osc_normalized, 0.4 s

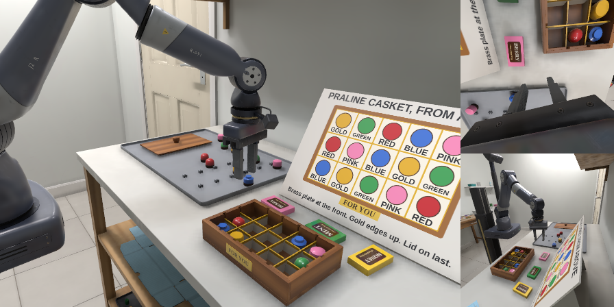R 525 -265 93, 0 -1 -100, -99 -13 0, 42. Base. Camera 9 -754 393, 65 68 -34, 72 -69 1

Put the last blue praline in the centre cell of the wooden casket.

[0.423, 0.337, 0.023, 0.006, -0.003, 0.048, 0.19, 0.000, 0.000, 0.000]
